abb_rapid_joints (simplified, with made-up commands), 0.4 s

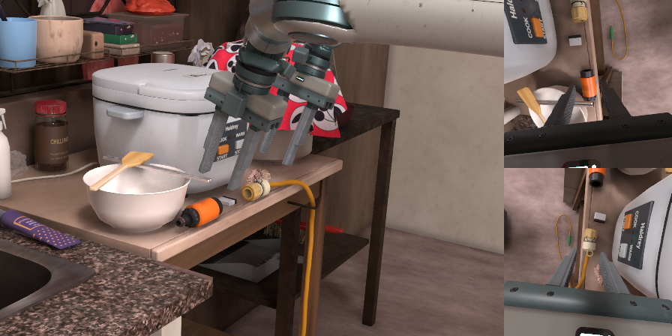R joints 87 26 -95 75 87 -64 141, 777 -107 87, 23 23 -95, 97 -6 22, 47. L joints 94 19 -107 77 81 -66 -28, 777 93 91, 31 0 -95, -95 0 -31, 51. Torso joints 644. Camera 112 1138 457, 48 -83 -27, -86 -51 5
T_ROB_R: MoveAbsJ [86.9,25.8,-95.0,74.6,87.4,-64.1,141.5], v10, fine, tool0;
T_ROB_R: g_MoveTo 46.9;
T_ROB_L: MoveAbsJ [93.9,18.8,-106.8,76.9,80.6,-66.5,-27.7], v10, fine, tool0;
T_ROB_L: g_MoveTo 51.0;
Set_torso [644.4];

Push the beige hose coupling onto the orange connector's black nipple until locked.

T_ROB_R: MoveAbsJ [82.8,21.4,-96.7,67.2,86.6,-59.7,138.7], v150, fine, tool0;
T_ROB_L: MoveAbsJ [88.9,16.2,-108.2,69.3,79.3,-61.9,-31.3], v150, fine, tool0;
